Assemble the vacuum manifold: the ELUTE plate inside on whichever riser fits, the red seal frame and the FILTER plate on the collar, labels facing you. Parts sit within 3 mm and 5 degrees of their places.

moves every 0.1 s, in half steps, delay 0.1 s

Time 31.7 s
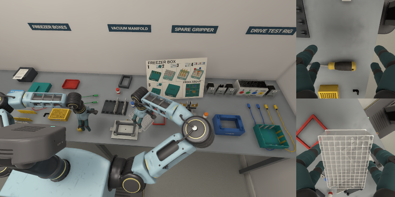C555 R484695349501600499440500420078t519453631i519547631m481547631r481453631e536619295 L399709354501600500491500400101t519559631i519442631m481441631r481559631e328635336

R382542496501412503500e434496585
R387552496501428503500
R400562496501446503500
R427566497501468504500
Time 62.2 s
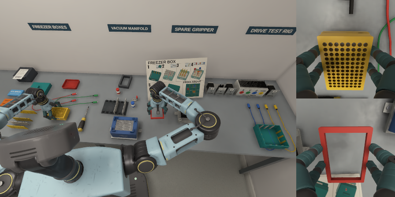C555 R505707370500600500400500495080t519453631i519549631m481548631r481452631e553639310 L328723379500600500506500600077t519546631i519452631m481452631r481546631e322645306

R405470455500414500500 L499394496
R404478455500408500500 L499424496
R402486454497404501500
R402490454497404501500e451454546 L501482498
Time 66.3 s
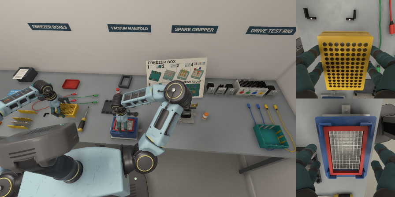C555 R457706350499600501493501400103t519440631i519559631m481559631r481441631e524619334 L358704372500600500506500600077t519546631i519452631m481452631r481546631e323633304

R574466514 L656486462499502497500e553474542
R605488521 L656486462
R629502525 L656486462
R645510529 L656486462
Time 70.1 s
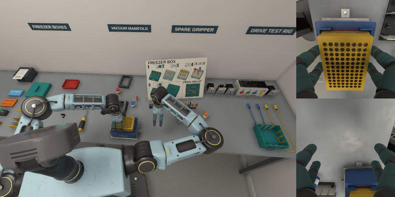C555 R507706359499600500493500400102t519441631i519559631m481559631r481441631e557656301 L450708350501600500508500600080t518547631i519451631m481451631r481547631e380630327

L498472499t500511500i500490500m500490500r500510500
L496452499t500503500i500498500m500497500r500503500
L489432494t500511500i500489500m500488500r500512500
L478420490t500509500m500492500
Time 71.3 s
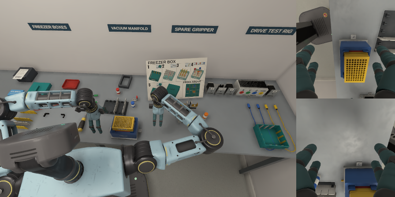C555 R507706359499600500493500400102t519441631i519559631m481559631r481441631e557656301 L424686341502600501508499600110t518563631i519437631m481437631r481563631e354617318

L456488480
hold
hold
hold
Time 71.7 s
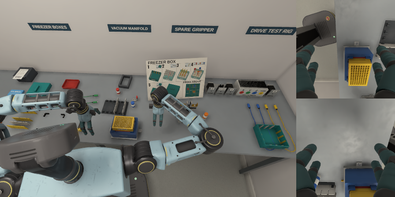C555 R507706359499600500493500400102t519441631i519559631m481559631r481441631e557656301 L417684338501600500508500600110t518563631i519437631m481437631r481563631e345616314

hold
hold
hold
L497500497
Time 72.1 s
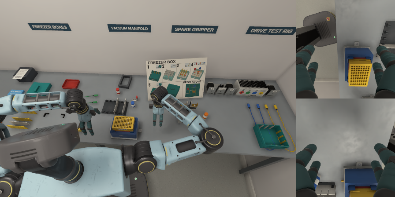C555 R507706359499600500493500400102t519441631i519559631m481559631r481441631e557656301 L417684338501600500508500600110t518563631i519437631m481437631r481563631e345616314

hold
hold
hold
hold
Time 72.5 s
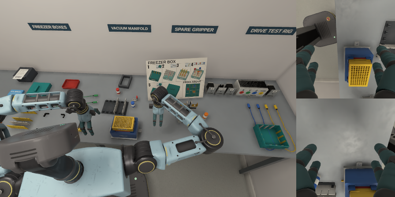C555 R507706360499600500493500400102t519441631i519559631m481559631r481441631e557656301 L416684338501600500508500600110t518563631i519437631m481437631r481563631e345616314

done
